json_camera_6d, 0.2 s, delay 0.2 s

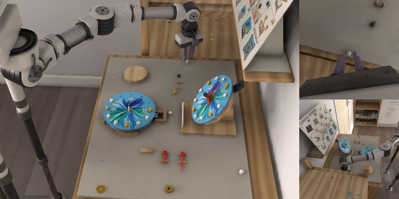R 168 -190 1690, 2 72 70, -90 31 -30, 24. Base. Camera 1089, -1 -72 -70
{"arm": {"position": [0.168, -0.190, 1.690], "rotation": [0.431, 0.623, -0.653, -0.902, 0.310, -0.299], "gripper": 0.024}, "base": [0.000, 0.000, 0.000]}

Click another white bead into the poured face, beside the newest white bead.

{"arm": {"position": [0.168, -0.177, 1.703], "rotation": [0.431, 0.623, -0.653, -0.902, 0.310, -0.299], "gripper": 0.024}, "base": [0.000, 0.000, 0.000]}
